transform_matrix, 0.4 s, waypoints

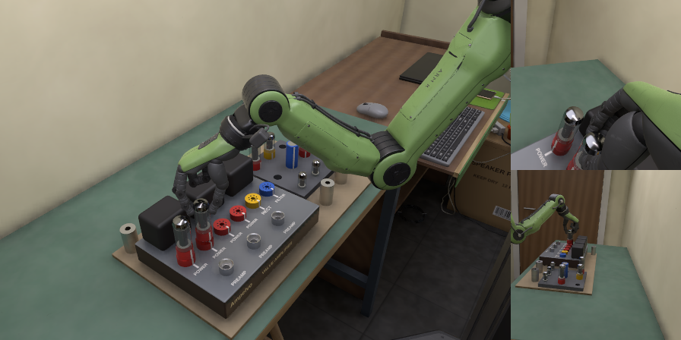R 611 -157 159, 9 19 -98, 96 -29 4, 22, tips 15 27 124, 24 64 126, 6 63 125, -10 43 56. Base. Camera 635 435 653, -17 -80 -58, -98 21 -1
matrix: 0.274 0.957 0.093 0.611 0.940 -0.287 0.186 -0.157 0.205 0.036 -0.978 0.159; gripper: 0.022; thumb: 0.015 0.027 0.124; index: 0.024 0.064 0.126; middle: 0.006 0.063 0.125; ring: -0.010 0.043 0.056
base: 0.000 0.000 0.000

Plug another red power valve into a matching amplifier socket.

matrix: 0.248 0.966 0.079 0.611 0.952 -0.258 0.164 -0.158 0.179 0.034 -0.983 0.151; gripper: 0.007; thumb: 0.016 0.043 0.119; index: 0.022 0.056 0.123; middle: 0.006 0.056 0.122
